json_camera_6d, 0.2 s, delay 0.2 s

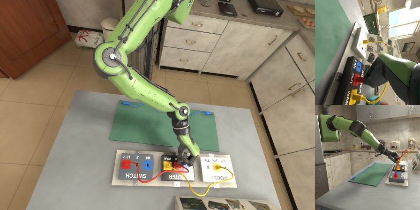R 98 236 583, -38 88 29, 88 44 -19, 0, tips 15 40 125, 17 51 125, 7 44 71, -10 41 63. Base. Camera 1538, 12 -50 -86
{"arm": {"position": [0.098, 0.236, 0.583], "rotation": [0.292, -0.182, 0.939, 0.879, 0.439, -0.188], "gripper": 0.000, "thumb": [0.015, 0.040, 0.125], "index": [0.017, 0.051, 0.125], "middle": [0.007, 0.044, 0.071], "ring": [-0.010, 0.041, 0.063]}, "base": [0.000, 0.000, 0.000]}

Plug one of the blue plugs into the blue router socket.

{"arm": {"position": [0.107, 0.218, 0.586], "rotation": [0.291, -0.183, 0.939, 0.879, 0.439, -0.187], "gripper": 0.008, "thumb": [0.015, 0.030, 0.125], "index": [0.015, 0.062, 0.125], "middle": [0.007, 0.044, 0.074], "ring": [-0.010, 0.041, 0.066]}, "base": [0.000, 0.000, 0.000]}
